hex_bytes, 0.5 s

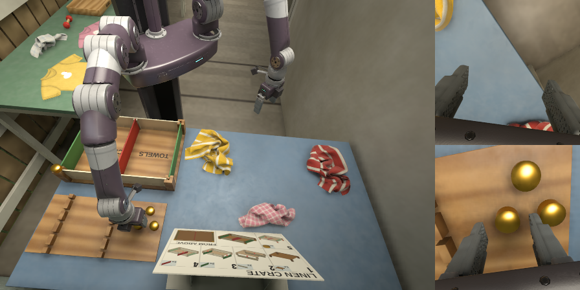R -250 793 173, 1 100 1, 100 -1 -6, 54. L 248 621 634, 0 100 0, 75 0 66, 94. Base. Camera 1644, 5 83 55, 100 -6 0

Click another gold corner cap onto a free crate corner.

7F67F29568177F78066DC800800800800800800000800800800
